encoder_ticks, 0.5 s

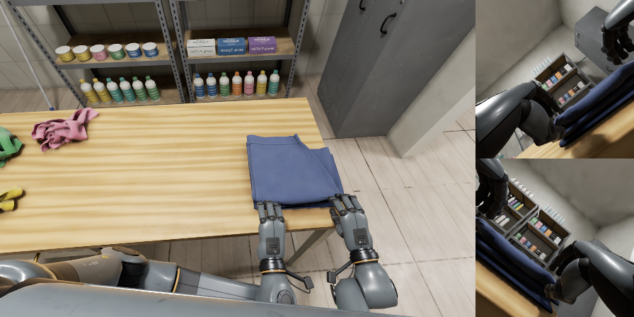R joints -39 12 -11 102 -10 31 12, 413 -254 863, 82 13 -56, 55 13 83, 27, tips 16 25 124, 25 68 125, 6 68 125, -14 68 121. L joints 19 10 -97 75 -68 -101 115, 376 -66 864, 81 12 -57, -57 -5 -82, 28, tips 17 -24 124, 26 -69 125, 6 -69 125, -15 -69 121. Torso joints 747. Base. Head 5 55. Camera 122 6 1491, 57 5 -82, 9 -100 0
1608,2180,1917,3211,1939,2398,2184,27,16,25,124,25,68,125,6,68,125,-14,68,121,2263,2165,949,2904,1273,901,3357,28,17,-24,124,26,-69,125,6,-69,125,-15,-69,121,747,0,0,2048,2104,2673

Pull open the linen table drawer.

1564,2288,1908,3398,1918,2153,2300,31,17,24,124,25,70,125,6,70,125,-14,70,121,2261,2248,1003,3130,1343,933,3238,29,17,-24,124,26,-70,125,6,-70,125,-15,-70,121,747,0,0,2048,2104,2673
